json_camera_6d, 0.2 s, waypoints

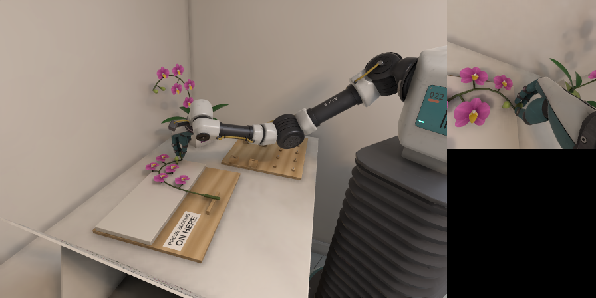R -165 16 982, -4 87 48, -70 -37 61, 5, tips 15 38 124, 25 56 125, 6 59 125, -10 43 56, -22 41 51. Base. Camera 1333, 2 -89 -46
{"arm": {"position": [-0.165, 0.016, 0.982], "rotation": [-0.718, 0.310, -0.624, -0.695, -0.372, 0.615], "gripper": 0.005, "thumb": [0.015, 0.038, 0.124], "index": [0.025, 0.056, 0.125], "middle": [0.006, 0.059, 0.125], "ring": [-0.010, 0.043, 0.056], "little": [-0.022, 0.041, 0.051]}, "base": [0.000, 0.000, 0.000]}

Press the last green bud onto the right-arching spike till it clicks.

{"arm": {"position": [-0.165, 0.023, 0.985], "rotation": [-0.717, 0.312, -0.623, -0.696, -0.367, 0.618], "gripper": 0.000, "thumb": [0.017, 0.062, 0.114], "index": [0.021, 0.044, 0.120], "middle": [0.006, 0.046, 0.119], "ring": [-0.010, 0.042, 0.056], "little": [-0.021, 0.041, 0.051]}, "base": [0.000, 0.000, 0.000]}
